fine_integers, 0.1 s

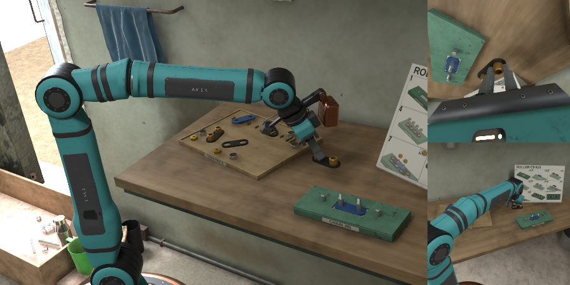R 537 -400 971, 34 -20 -92, 50 86 0, 20. Camera -495 -1451 1809, 49 74 -46, 78 -61 -14
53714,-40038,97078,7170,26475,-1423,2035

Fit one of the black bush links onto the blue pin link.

52062,-46431,97043,6443,26627,-1387,12
